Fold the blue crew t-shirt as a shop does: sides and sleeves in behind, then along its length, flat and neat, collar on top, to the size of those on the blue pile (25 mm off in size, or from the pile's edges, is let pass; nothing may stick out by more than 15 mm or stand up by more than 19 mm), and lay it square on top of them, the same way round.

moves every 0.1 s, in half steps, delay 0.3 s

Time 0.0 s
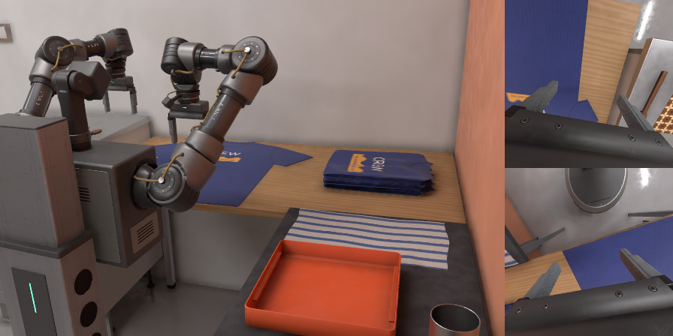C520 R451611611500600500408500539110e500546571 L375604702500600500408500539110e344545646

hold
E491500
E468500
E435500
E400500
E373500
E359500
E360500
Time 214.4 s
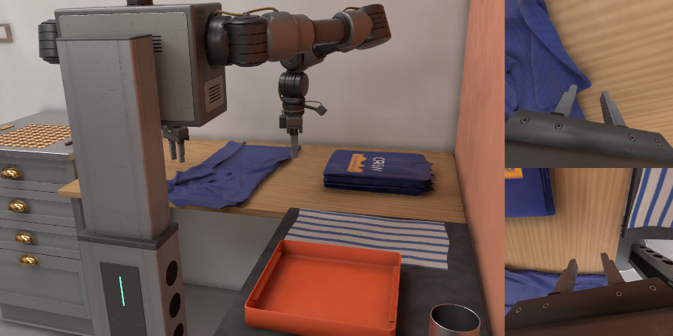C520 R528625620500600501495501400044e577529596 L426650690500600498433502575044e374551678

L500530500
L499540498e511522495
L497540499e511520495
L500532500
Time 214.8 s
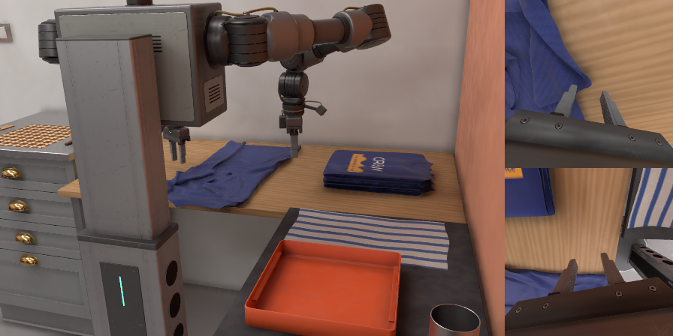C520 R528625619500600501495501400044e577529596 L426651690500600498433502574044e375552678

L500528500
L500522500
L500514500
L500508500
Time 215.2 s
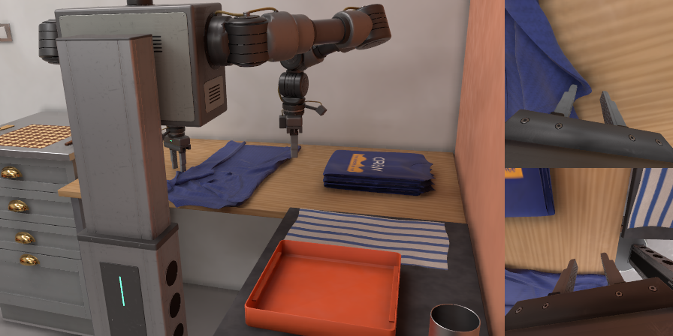C520 R528625620500600501495501400044e577529596 L426659690500600498433502575044e377556677

L499506498502500499495
L501504497
L503504497500500500491
L503504497
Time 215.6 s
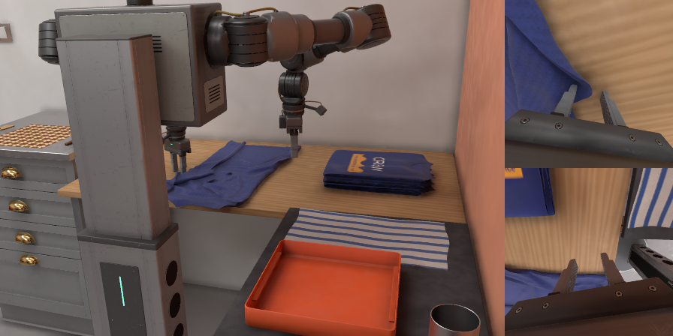C520 R528625619500600501495501400044e577529596 L426662690500600498433502575044e377558676

L502504495500500500495
L504504494
L504504494500498500492
L504504494
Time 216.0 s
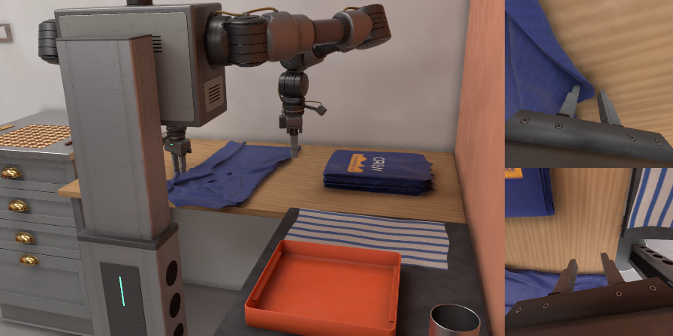C520 R528625619500600501495501400044e577529596 L427662689501600498433502575030e377559676

L502504495501500502497
L504504494
L504504494498500501491
L506504493
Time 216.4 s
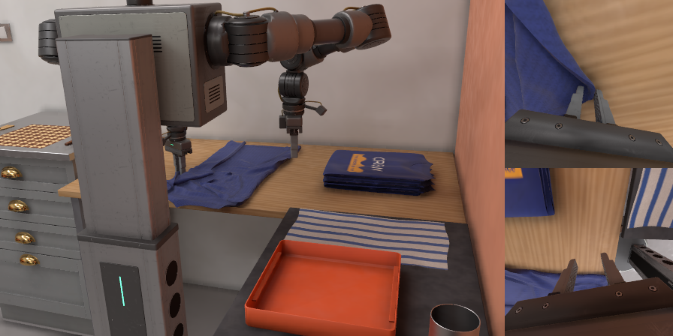C520 R528625619500600501495501400044e577529596 L428662688501600499433502574019e377559676

L502504495500500500495
L504504494
L504504494
hold
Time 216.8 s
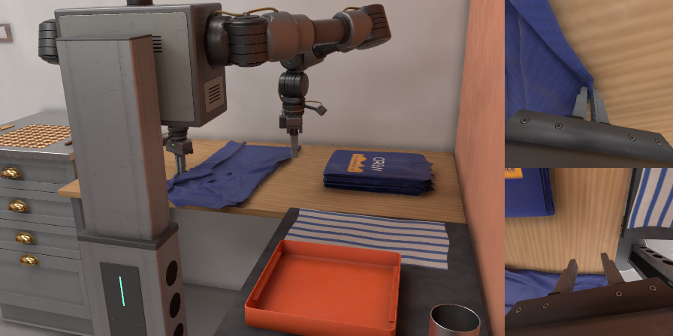C520 R528625619500600501495501400044e577529596 L429662687501600498433502574004e378559676

hold
L501504497500500500490
hold
L501502497
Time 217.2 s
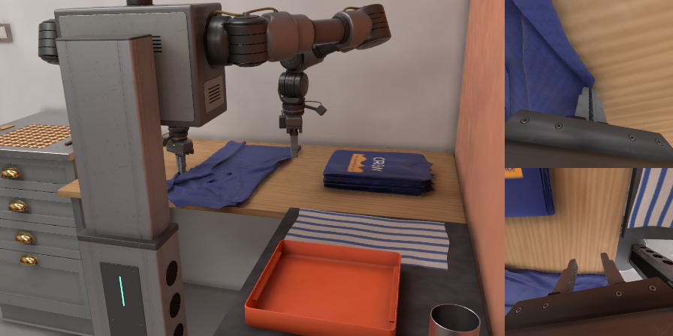C520 R528625619500600501495501400044e577529596 L429662687501600499433501574003e379559676

L499496498
L499488498
L499478498
L500468496
L501460493
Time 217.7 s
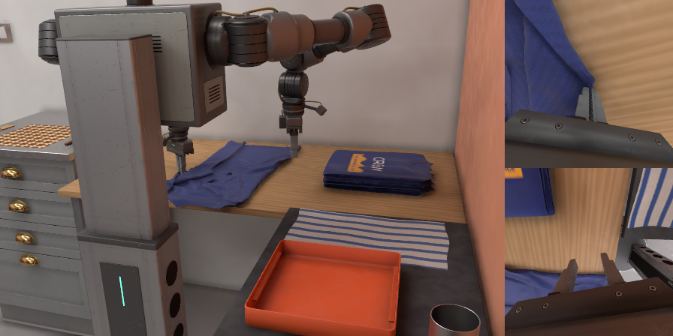C520 R528625620500600501495501400044e577529596 L429661686501600499433502574003e378559676

L501454493
L502448490e493462509
L503444486
L507438482
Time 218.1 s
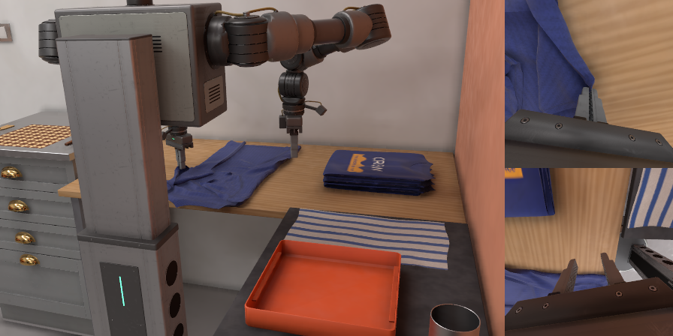C520 R528625619500600501495501400044e577529596 L429654686501600499433501574003e377556677

L511436476501498502500
L517436473e514452507
L521438469502498504500e527442506
L526446465502496504500e537444504
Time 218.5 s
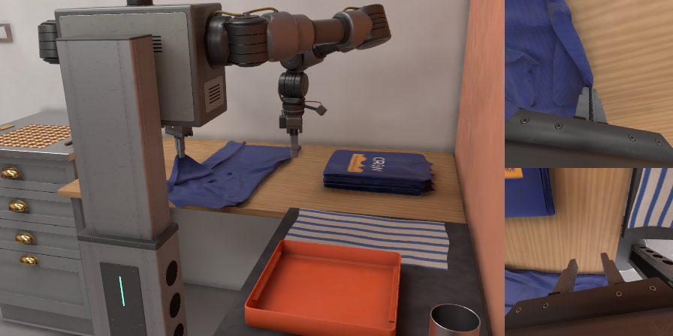C520 R528625620500600501495501400044e577529596 L431640682501600499433501574003e375546679

L530458463502496504500e546446500
L530472463502496504500e544462496
L532482464e546478495
L539494459501496502500
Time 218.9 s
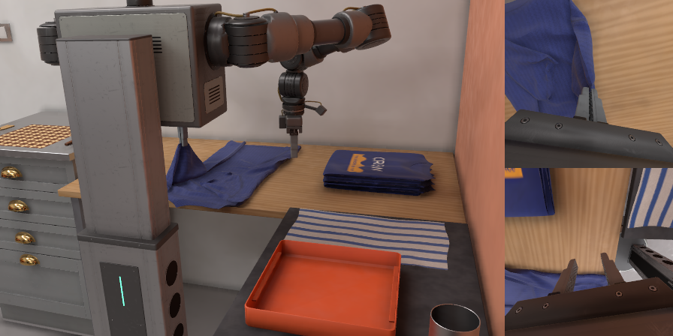C520 R528625619500600501495501400044e577529596 L435630676499600501431499572003e380537680

L547496458501496502500
Re498500501 L553496455501496502500e570486485
L555498456503498503500e577480482
L554498459503498501500e567490479
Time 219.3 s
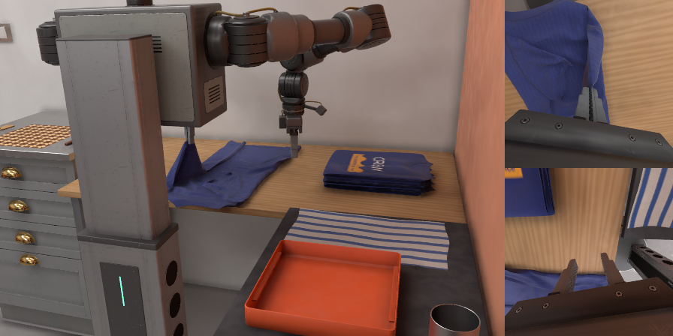C520 R528625620500600501495501400044e577529596 L443627668497600502429497570003e389532679

R499500498 L551500462503498501500e561502480
L547506469501496502500e556512478
L546518469e555518476
L543534473500498500500e555528476
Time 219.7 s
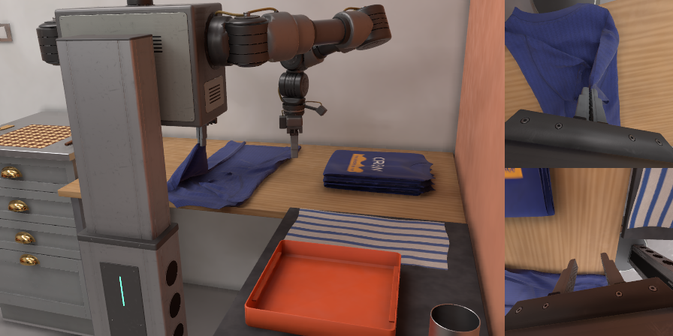C520 R528625619500600501495501400044e577529596 L455626658496600503428495569003e407530674

L543544475503498501500
L542548475
L541548478
L534544483e535542474
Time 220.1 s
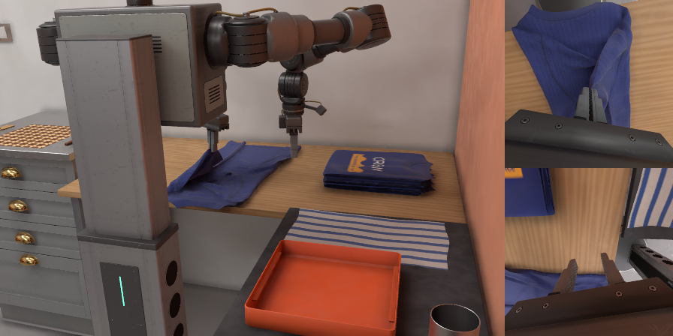C520 R528625619500600501495501400044e577529596 L463631653495600503427494568003e416533670

L529536485503500501500e530540474
L525530487e526532475
L522524490e524522479
L517518493e520510485
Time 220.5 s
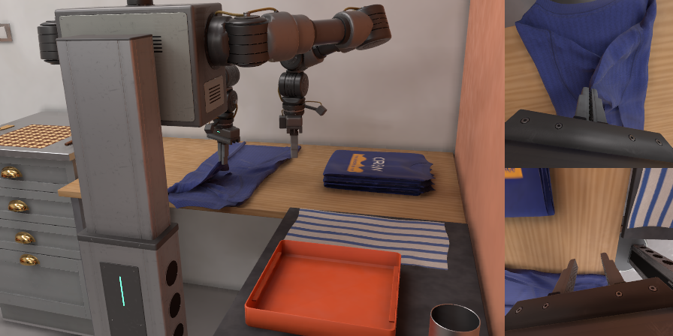C520 R528625619500600501495501400044e577529596 L472642648494600504426492567003e426544663

L511514495501500502500e516508487
L506508498
hold
hold
